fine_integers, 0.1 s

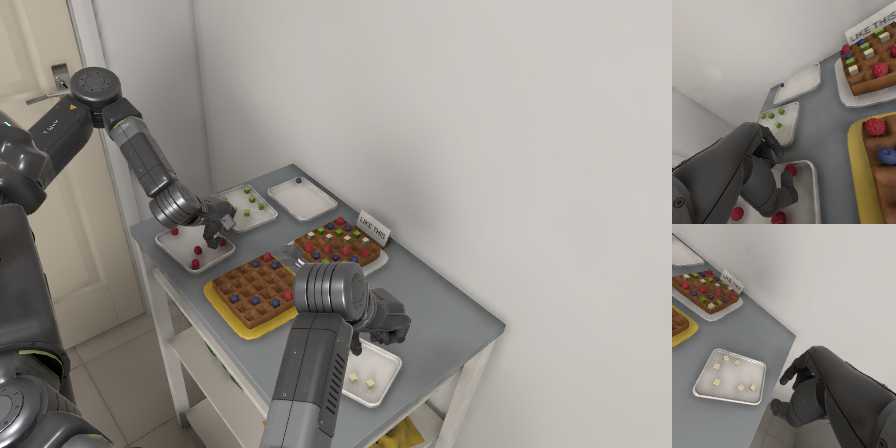R 492 -282 173, 0 0 -100, 98 18 0, 12, tips 15 27 125, 15 66 126, 6 44 74, -10 40 66, -22 39 60. L 449 212 25, 11 9 -99, -78 -61 -14, 11, tips 18 -28 106, 17 -66 108, 6 -43 74, -10 -41 66, -21 -39 59. Base. Camera 145 -672 827, 44 63 -63, 85 -53 6
49193,-28166,17332,-20095,-24078,-23,1240,1504,2732,12461,1506,6577,12563,622,4367,7420,-971,4011,6595,-2155,3922,5956,44903,21241,2452,-27077,13214,-844,1111,1757,-2838,10598,1733,-6559,10820,632,-4339,7385,-951,-4076,6592,-2101,-3925,5950,0,0,0

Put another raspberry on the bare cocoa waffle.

49231,-28175,17303,-20089,-24072,-27,1234,1522,2768,12444,1529,6595,12558,616,4357,7419,-972,4013,6609,-2130,3927,5985,44789,21216,1150,-27082,13223,-830,1088,1752,-2834,10599,1709,-6540,10807,628,-4363,7355,-951,-4075,6595,-2075,-3929,5908,-9,-8,0
